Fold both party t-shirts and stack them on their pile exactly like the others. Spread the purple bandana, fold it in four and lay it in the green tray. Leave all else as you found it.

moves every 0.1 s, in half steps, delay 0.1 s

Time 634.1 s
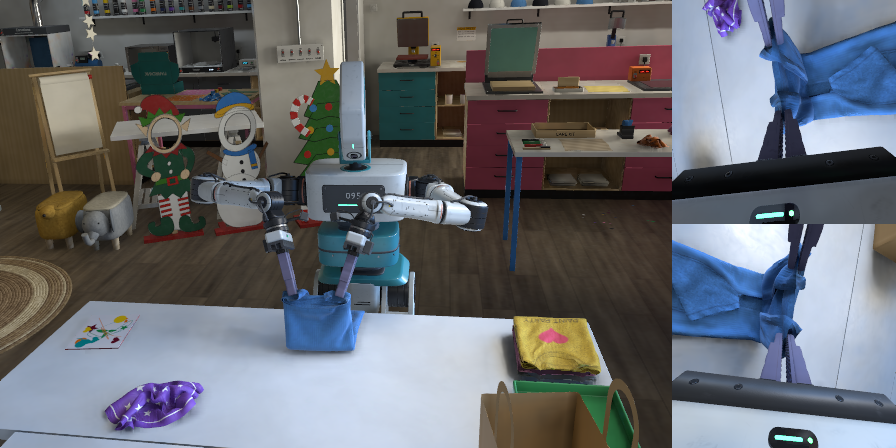C521 R464701634522586454487456411008e392647715 L496701629466586462514544589005e591659669

R496500466 L496500466 B483500500
R496500466 L494500465 B483500500
R494498465 L494498465 B483500500
R494498465 L497498465 B483500500
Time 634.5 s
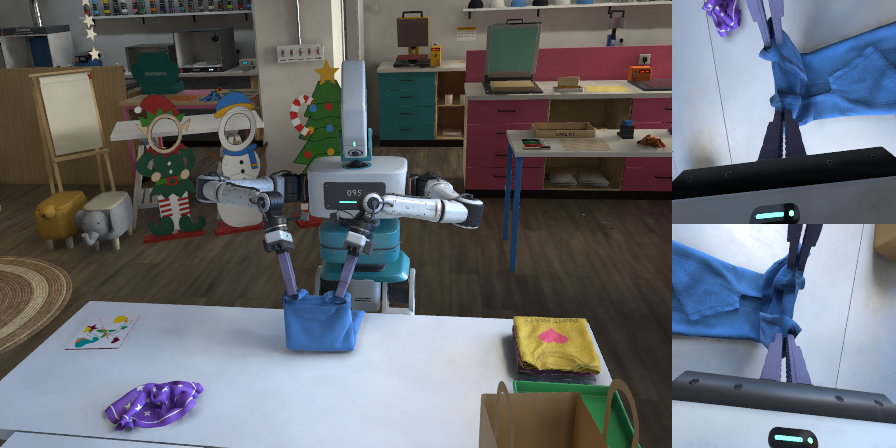C521 R464701634522586454487455411008e396648719 L496701629466586462514544589005e589660675

R496500466 L496500466 B483500500
R496500466 L496500466 B484500500
R494500465e517496485 L496498466 B484500500
R494500465 L494498465 B484500500
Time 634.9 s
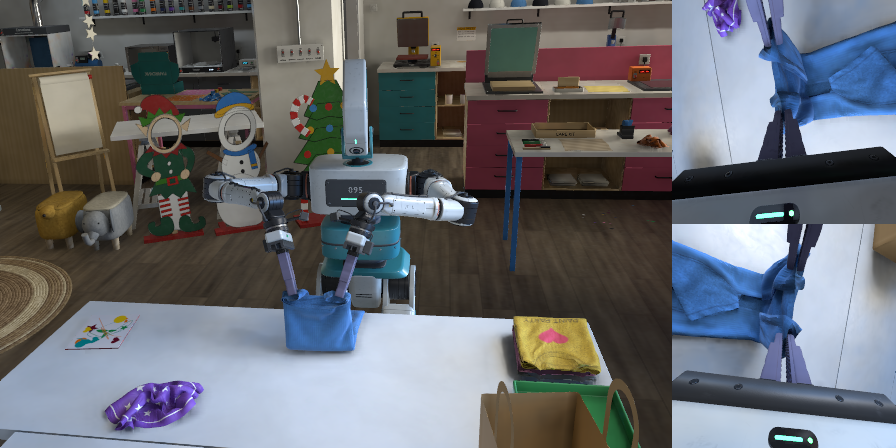C521 R464701634522586454487455411008e400649722 L496701629466586462514544589005e587660682

R495498468 L496498466 B484500500
R496500469 L495500468 B484500500
R496500469 L496502469 B484500500
R496500469 L496500469 B485500500
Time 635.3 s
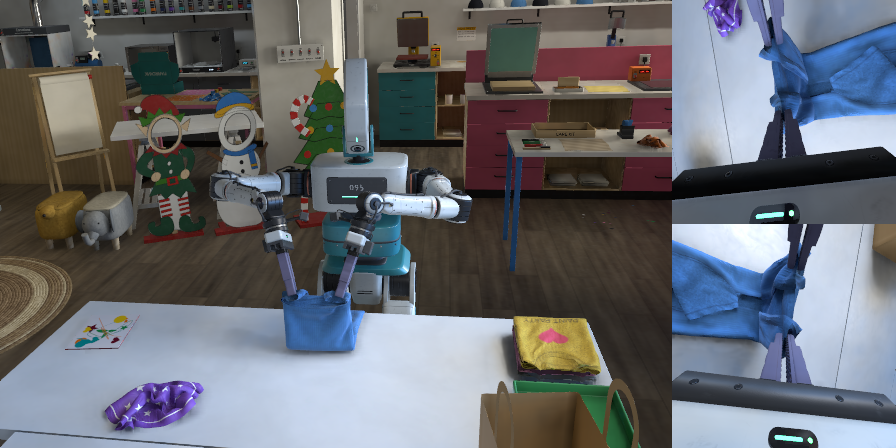C521 R464701634522586454487455411008e405649726 L496701628466586462514544589005e583660689

R496500469 L495498471 B485500500
R495500471 L497500472 B486500500
R495498473 L497500472 B486500500
R497500475 L497500472e480492500 B487500499
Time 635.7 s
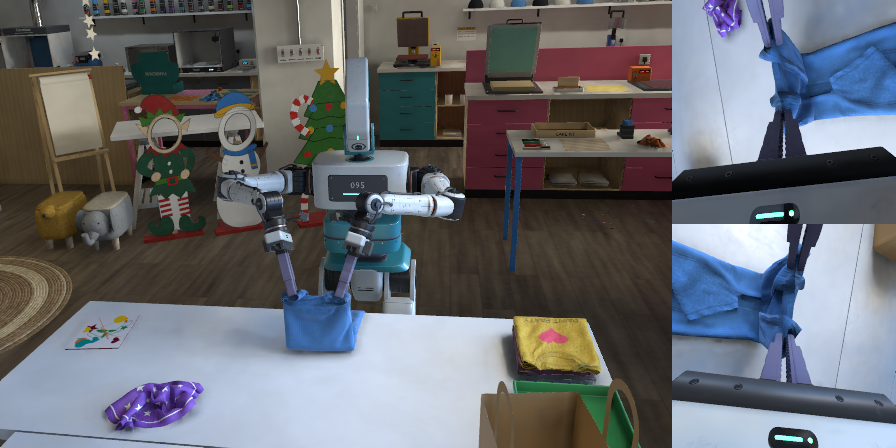C521 R464701633522586454487455411008e410650729 L496701629466586462514544589005e580660695

R497502475 L497500475 B488500499
R497500475e519494489 L498498476 B488500500
R497498478e517496488 L497500478 B489500501
R498498480e515500491 L496500479 B490500500
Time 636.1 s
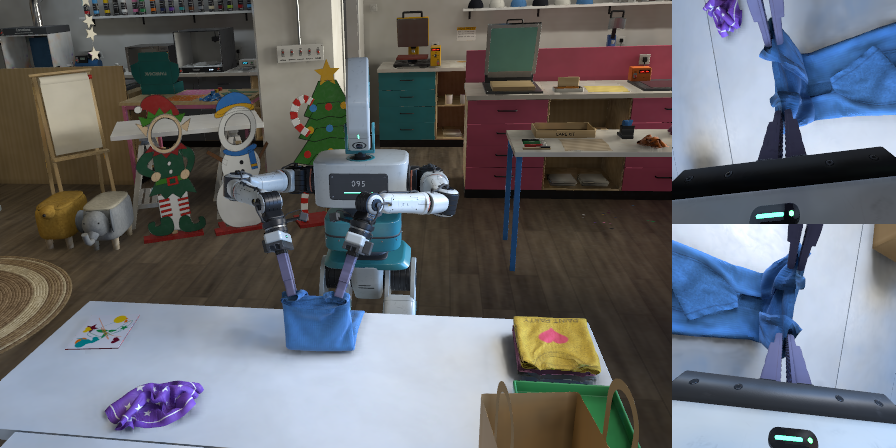C521 R463702633522586454487456411008e415651732 L495701628466586462514544588005e576659700

R496502479e516504490 L496502479 B490500500
R496500479 L498500480 B491500500
R498498483 L498496483 B492500500
R498500486 L500500484 B492500500
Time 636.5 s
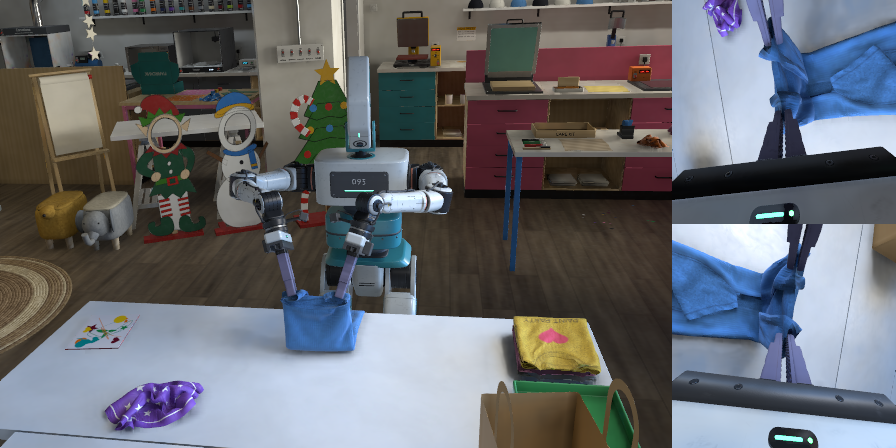C521 R464701633522586454487455411008e419651733 L495701628466586462514545588005e572659705

R498502486 L498502486 B493500500
R499500489 L499500489 B494500500
R499500489 L497500490 B495500500
R499500492 L499500492 B496500500
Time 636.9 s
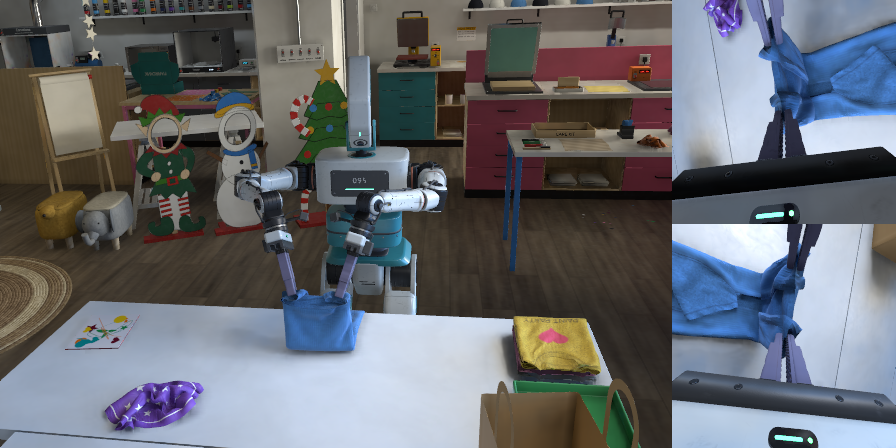C521 R464701633522586454487455411008e422652735 L496701628466586462514545588005e568658708

R498498493 L501498493 B497500500
R499500494 L499500494 B498500500
B498500500
R501500498 L498500499
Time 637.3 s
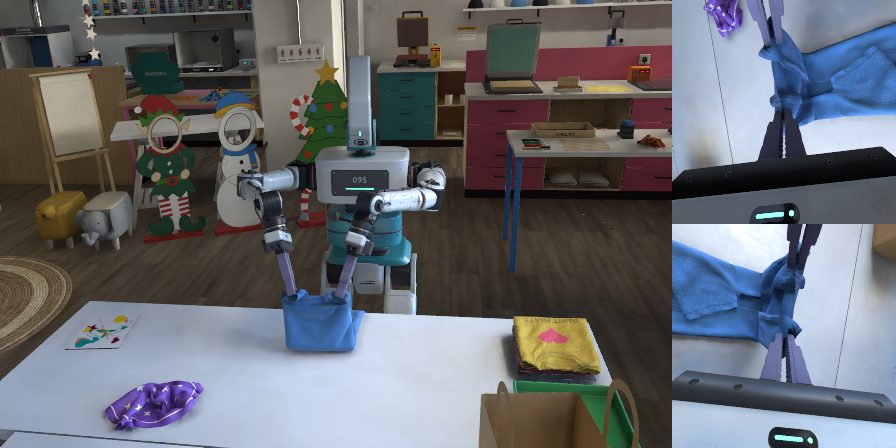C521 R463701633522586453487455411008e424652735 L496701628466586462514545588005e566658710

hold
hold
L501500498
hold
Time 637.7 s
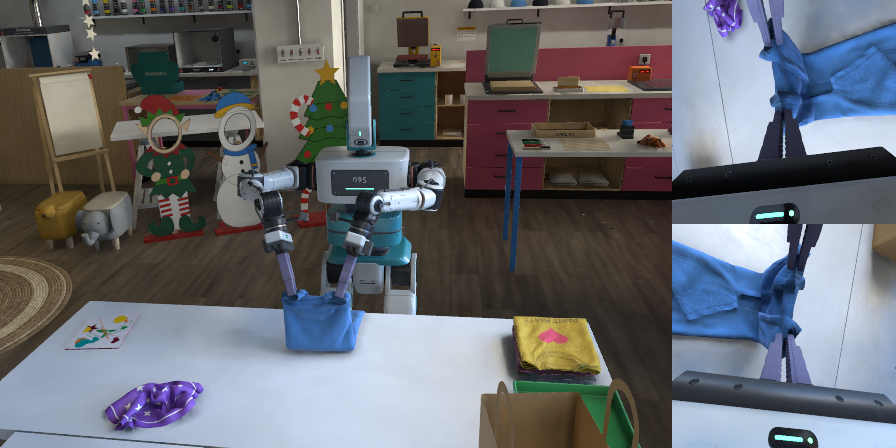C521 R464701633522586453487455412008e424652735 L495701628466586462514545588005e566658710

hold
hold
R501500508 L501500508497500500500
R502500520497500500500 L502500520
R504500531494500501500 L507502531496500502500
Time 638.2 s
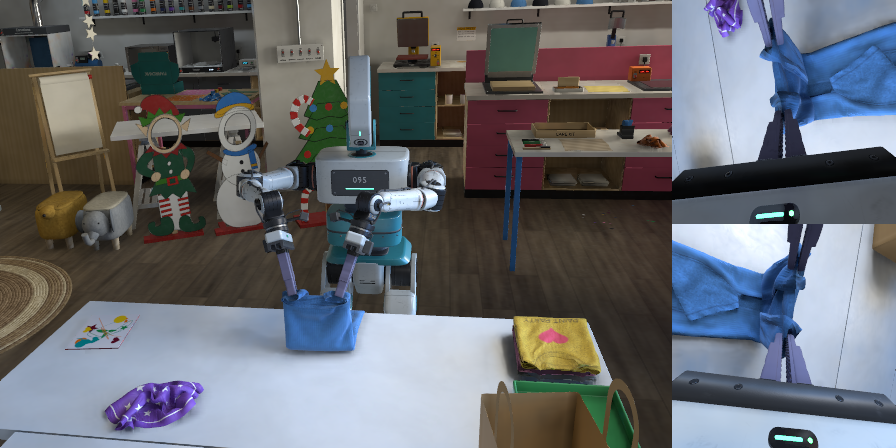C521 R464702635522586453487455412008e424652736 L496701629466585461514546588005e568658710

R505504539492500501500 L506504541493500502500
R505506545492500501500 L507508549493502502500
R506508551492500501500 L508510552492502501500
R508510552492502501500 L509512553492500501500
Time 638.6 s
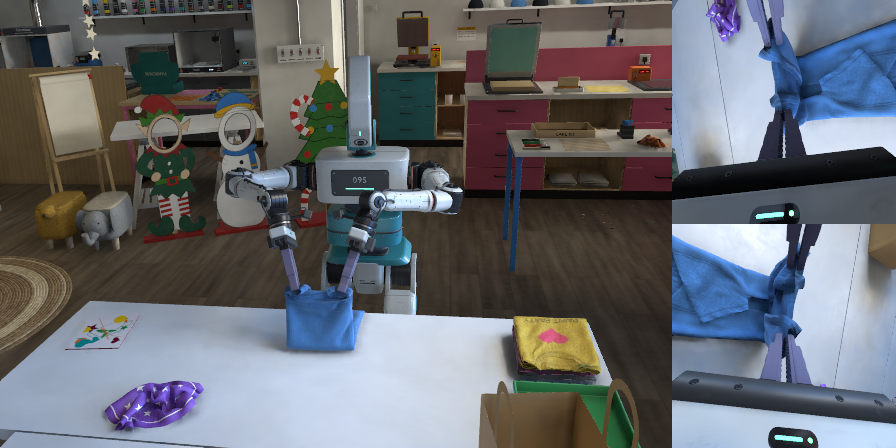C521 R465702644521582448487449415008e413652742 L497702639464582456513551585005e581661709

R508512552492500501500e459496536 L508514552492500501500
R509516550490500500500e464498533 L506518551490502503500
R507522549490500500500e469502529 L505522549490502503500
R507528546492500501500 L507528546492500501500
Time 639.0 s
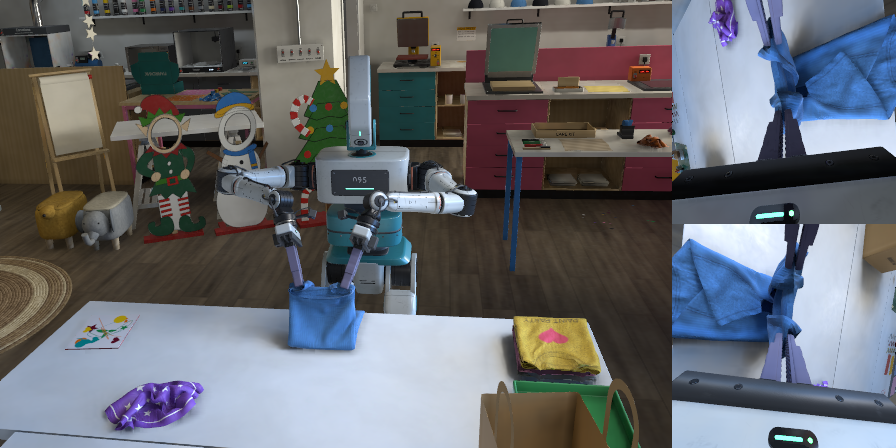C521 R467705655520578441487442419008e404651750 L499706650463578450512558581005e592664711

R507532543492500501500e486506515 L507532543492500501500e529512508
R505536542490500503500e480516520 L505534542490500500500
R505536539489498501500e480526520 L505536539489500501500
R504540536492498501500 L504538536489500501500
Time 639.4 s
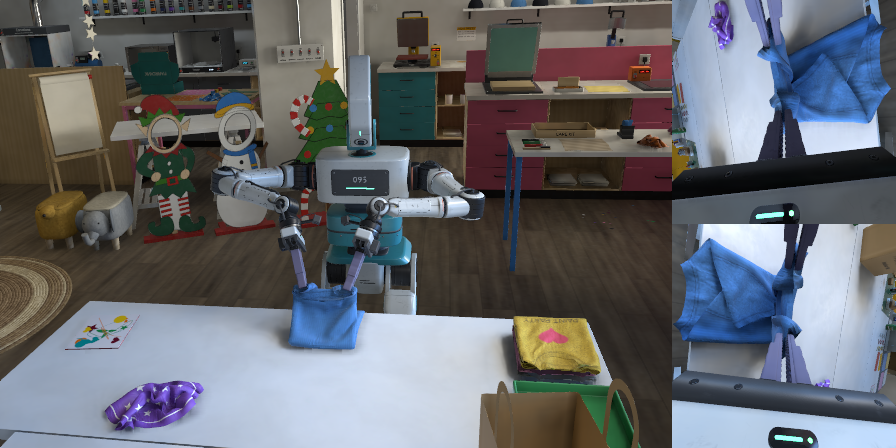C521 R469713665519574435488436424008e399654755 L501713660462574444512564576005e599667712

R506540535490500503500 L506538535489502501500
R504542534489500501500 L505542532489500501500
R504544531489500501500 L505544529489500501500
R502546527489500501500 L503546528489500501500
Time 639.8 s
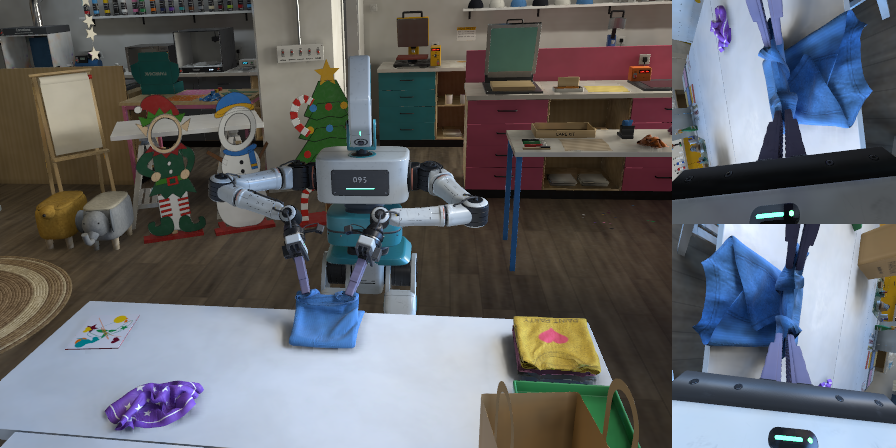C521 R470722672519568429489430430007e395660759 L502722667461568438511570570005e603674714

R504546524488500503500 L503546525489500501500
R504542521488500503500 L504544521489500501500
R502538517489500501500 L505540517489500501500
R500530513492500501500 L503532512492500501500
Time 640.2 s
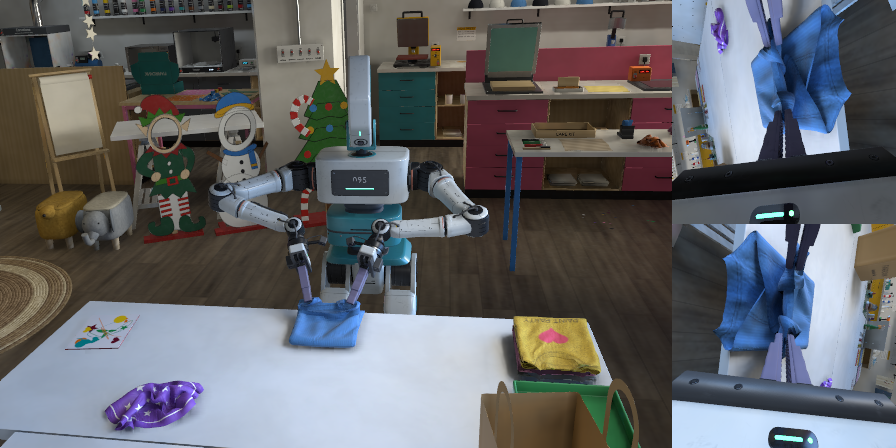C521 R471731677517562423490424436007e394669761 L503731672460562432510576564005e604682716

R501522508494500501500 L501522508494500501500
R502512504 L499510504
hold
L500500500
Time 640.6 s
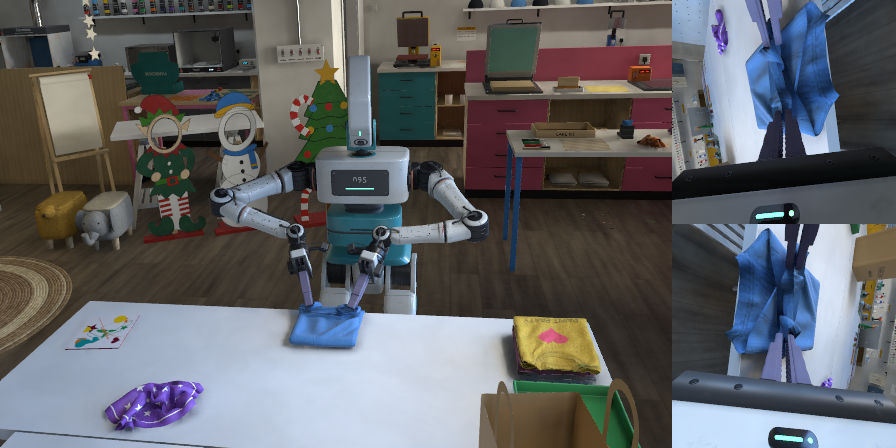C521 R471736679517559421490421439007e394674762 L503735674459559430510579561005e605687717

hold
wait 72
R500498503489500501500 L503498502489500501500e502502501
R501494506480500502500 L503494505480500502500
R502494507478500503500 L502492507478500503500
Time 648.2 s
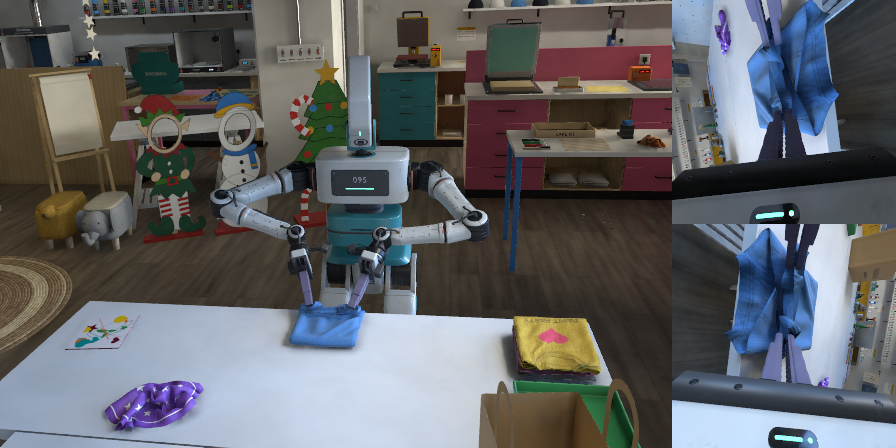C521 R471735679517555418491418443007e393676763 L503735674459555427509582557005e605687717

R503492505478500503500 L503494505478498503500
R502496504486500502500 L502496504
L500498503496500502500
R500500500
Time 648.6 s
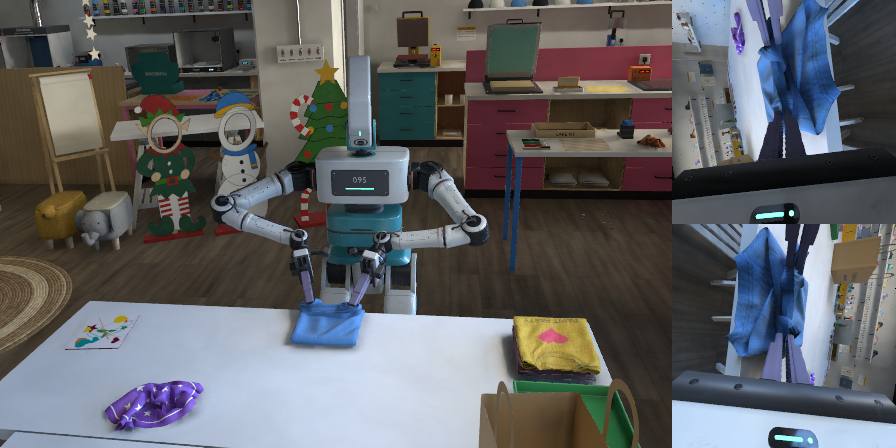C521 R472734680516545412493412454007e393681765 L504734675459545421507588547005e605691719

hold
hold
R500500500500500500519 L500500500500500500521
hold
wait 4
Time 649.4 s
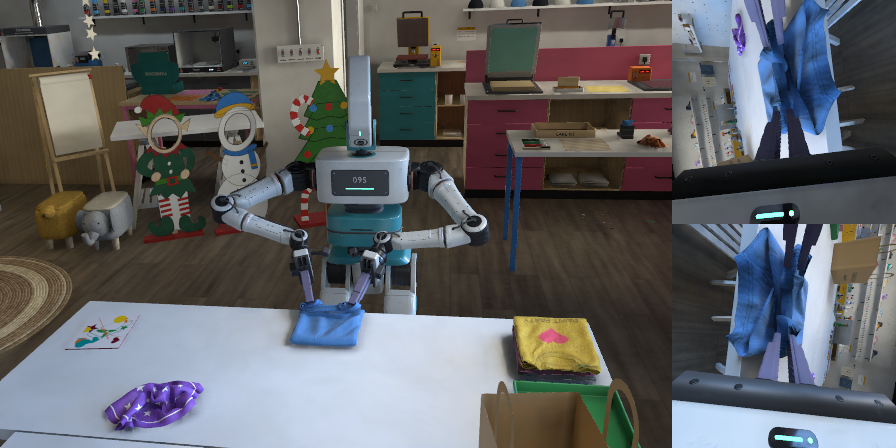C521 R471734680516545412493412454023e393681765 L504734676458545421507588547021e605692719

hold
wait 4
R500498503 L502498504498500499500
R501494511497500500500 L503494510
R502490520494500501500e496498505 L502492520497500500500
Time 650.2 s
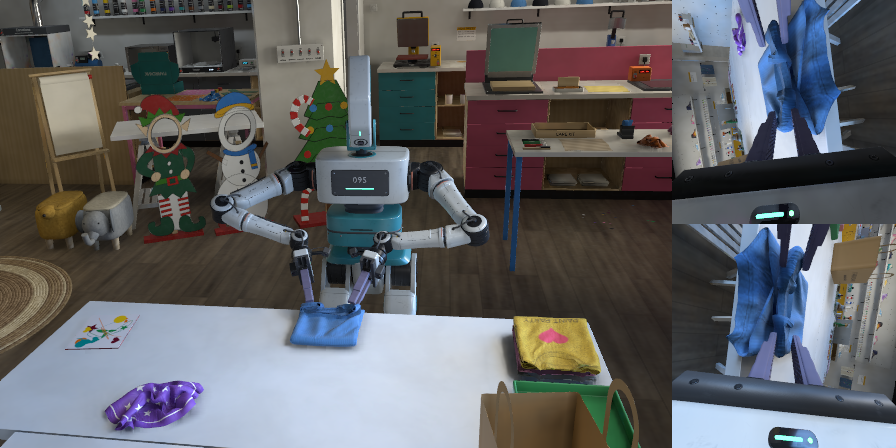C521 R472734681516545412493412454026e393681765 L504734676458545421507589546026e605692719

R502488527494500501500 L505490527494500501500
R503488532 L507490533494500501500
R505492539497500500500 L506490541496500502500
R506494541494500501500 L505492539496500502500
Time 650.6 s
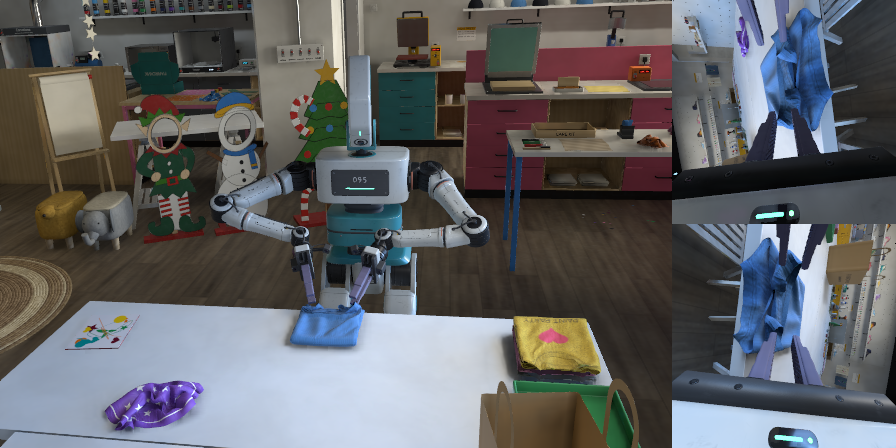C521 R472732686516542411493410457026e392681767 L505732681458542419507590543026e606693720

R506498538 L504496536496500499500
R505500529497500500500 L504500531497500500500
R503500522 L503500522497500500500
R502500514 L503502512
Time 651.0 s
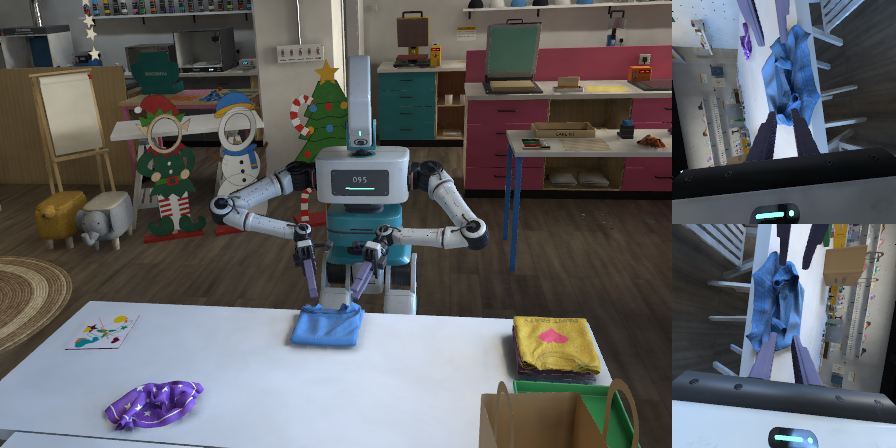C521 R473731694516539409494409459026e392684769 L506730690458539418506591541026e606696721

hold
L500500500
hold
hold
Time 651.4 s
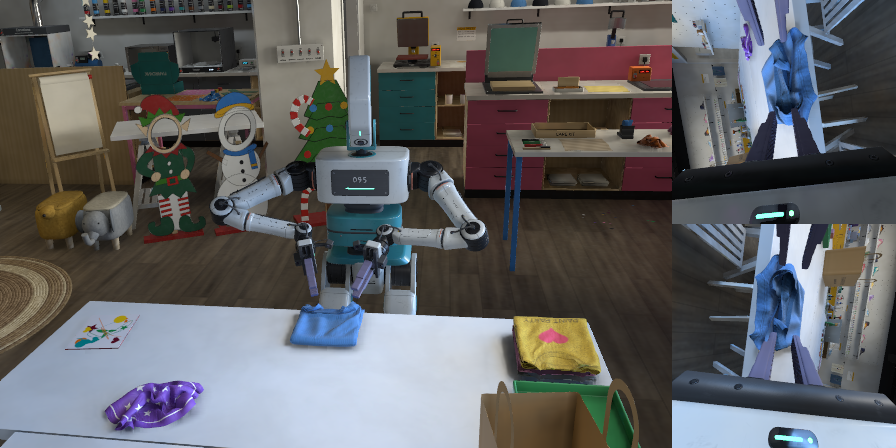C521 R474731696516539409494409460026e391685770 L506731691458539418507591540026e605697722

hold
hold
hold
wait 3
R501492496506500499500 L498492496506500499500
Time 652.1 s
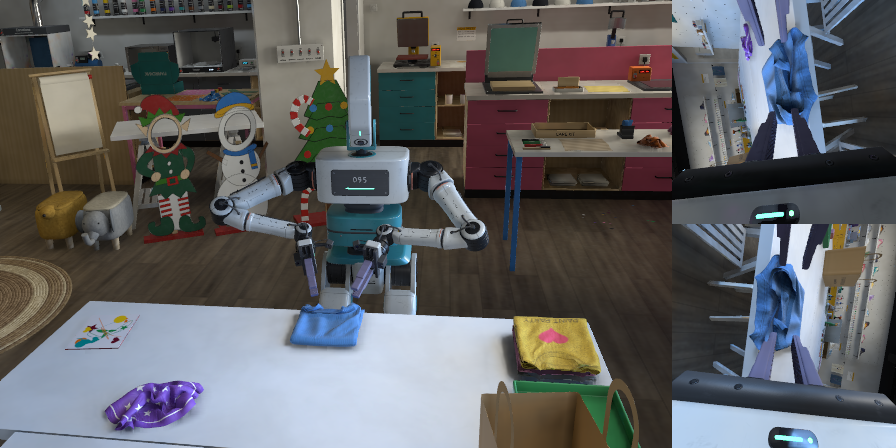C521 R474731696516539409494409460026e391685770 L506731691458539418507591540026e605697722

R502482491511500499497 L497484490511500499497e503472487
R502472484517498498500 L495474486518502499500
R502468481522498494500 L494466482524502498500
R504470478528496494497e496438489 L490468480527504498500
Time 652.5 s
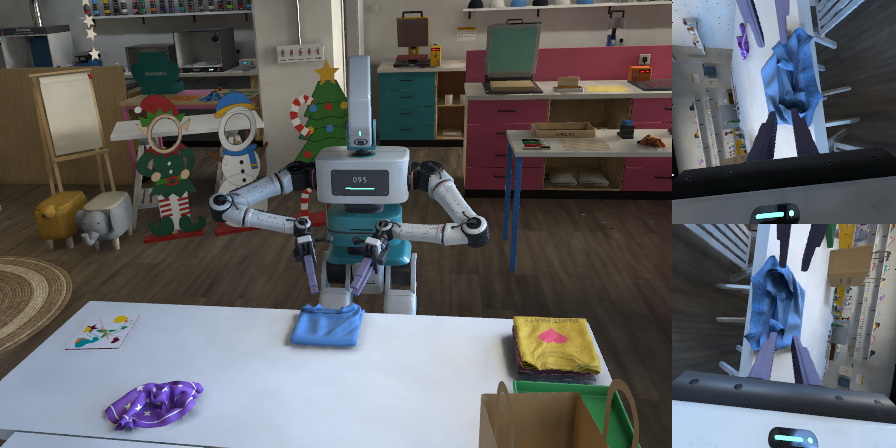C521 R474727694517546413493412453023e391680768 L506727689458546422507588547023e606692720

R504476475531496493496e501434486 L490474477530504498496
R504486472531498493500e505448484 L491486473532502497500
R504496472532498492500 L491496473534502499500
R503502470532496492500 L489502471533504500500
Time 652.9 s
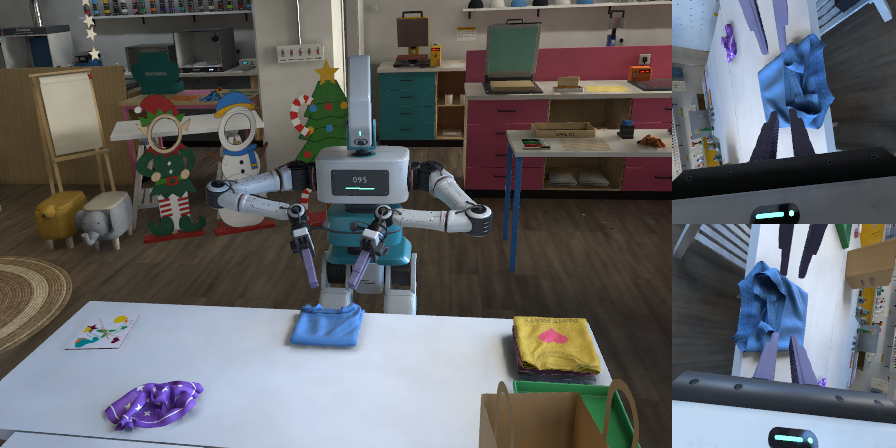C521 R475722689521562425490425435019e391667765 L504722684457563435510575565019e607681717

R503502470532498492497 L491502470531504499497
R503502470532498492500 L491502470531502499500
R503502467530498491500 L491502470531502499500
R502504468530498491500 L491502470533502500500
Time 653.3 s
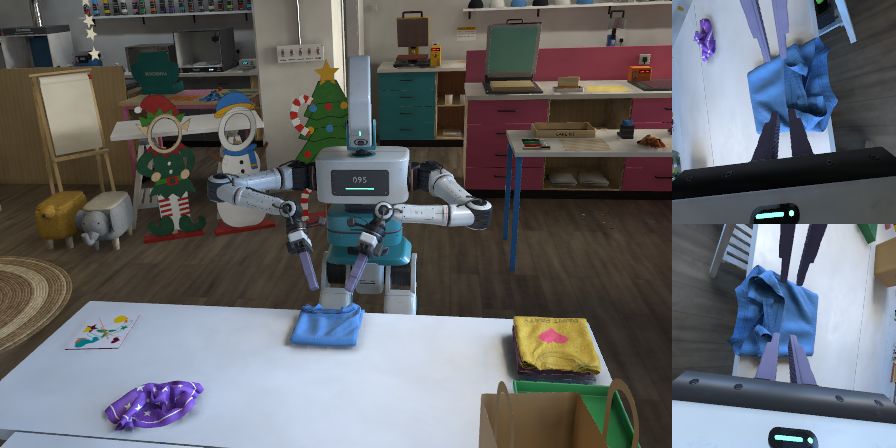C521 R475722681527577442487443419016e394661761 L501722677457577453512557582016e605676715

R502502468532498492497 L491500470532502502500
R501502470532498492500 L491502473530502501500
R502504471530498491500 L492504471531502499497
R499508472529498492500 L493506469531502496500
